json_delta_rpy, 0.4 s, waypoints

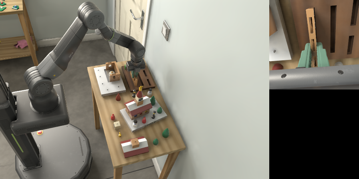R 623 91 76, 0 0 -100, 100 -1 0, 11. Base. Camera 210 -938 1273, 24 59 -77, 95 -30 7

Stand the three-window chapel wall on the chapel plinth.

{"arm": {"position": {"x": -27.3, "y": 9.7, "z": 79.5}, "rotation": {"roll": 0.1, "pitch": -0.1, "yaw": 0.0}, "grip": 0.06}}
